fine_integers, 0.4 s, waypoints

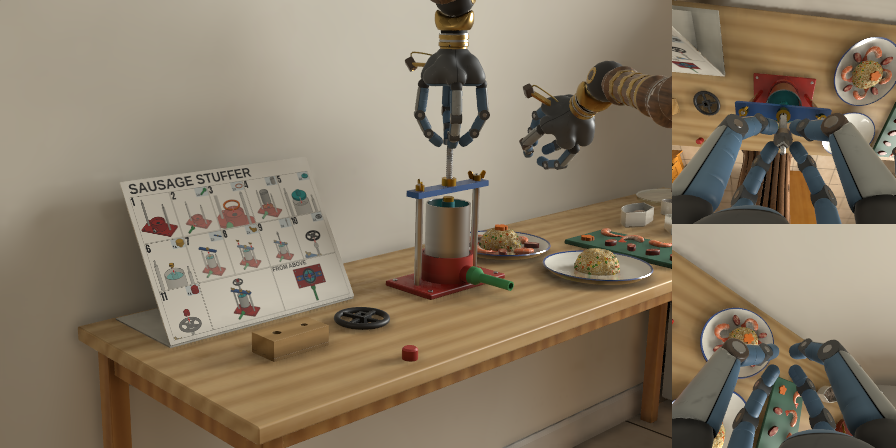R 582 -500 248, 70 -37 -61, -41 -91 8, 28, tips 0 -24 179, 24 0 179, 0 24 179, -23 0 179. L 625 -203 303, 0 0 -100, 65 -76 0, 30, tips 0 24 178, 25 0 178, 0 -25 178, -25 0 178. Base. Camera -421 1427 591, 62 -75 -24, -77 -64 0
58237,-50016,24773,25605,-5035,12350,2789,0,-2355,17873,2352,41,17888,-23,2394,17870,-2334,36,17860,62485,-20332,30342,-29438,-10919,43,3003,0,2450,17775,2514,-24,17801,17,-2513,17780,-2529,3,17789,0,0,0

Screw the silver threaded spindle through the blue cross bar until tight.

58240,-49994,24777,25591,-5023,12353,2758,0,-2334,17880,2356,42,17884,-21,2402,17866,-2341,36,17857,62521,-20258,30218,-22894,-21453,-2,3301,0,2583,17857,2649,-25,17901,17,-2707,17862,-2627,-32,17874,9,-15,-1
